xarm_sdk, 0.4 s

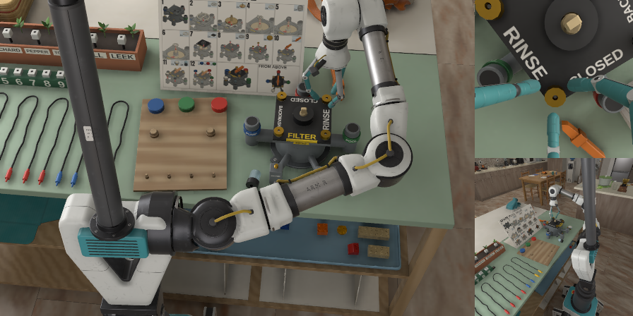R 550 -473 141, 0 0 -100, 93 38 0, 40, tips 0 -25 199, 22 12 200, -26 14 200. Base. Camera -538 -305 1411, 57 4 -82, 4 -100 -2
arm.set_servo_cartesian([550.0, -473.0, 140.8, -179.8, -0.1, 112.2])
arm.set_gripper_position(195)
arm.move_thumb(0.0, -24.8, 199.1)
arm.move_index(22.0, 12.2, 199.6)
arm.move_middle(-25.7, 14.1, 199.9)
base.move(0.0, 0.0, 0.0)

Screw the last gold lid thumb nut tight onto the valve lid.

arm.set_servo_cartesian([549.7, -472.8, 141.4, -179.9, 0.0, 112.3])
arm.set_gripper_position(169)
arm.move_thumb(0.0, -23.9, 199.0)
arm.move_index(20.3, 12.2, 199.6)
arm.move_middle(-20.6, 12.0, 199.9)
base.move(-0.1, 0.1, 0.0)
